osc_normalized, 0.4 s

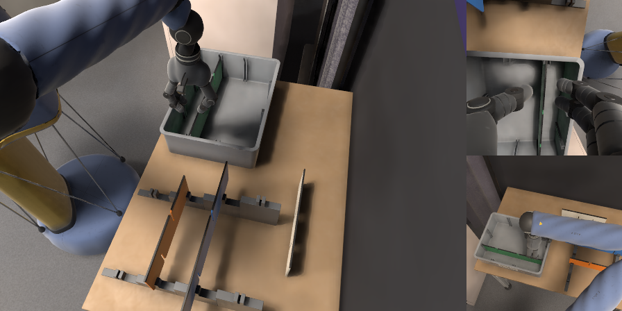R 532 -425 216, -6 6 -100, -76 65 9, 36, tips 0 -30 177, 15 28 178, -15 28 178. Base. Camera 362 -1062 928, 23 50 -83, 89 -45 -2

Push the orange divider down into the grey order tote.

[-0.313, -0.416, 0.023, 0.000, 0.000, 0.000, 0.53, 0.000, 0.000, 0.000, 0.000, 0.000, 0.000, 0.000, 0.000, 0.000, 0.000, 0.000, 0.000]
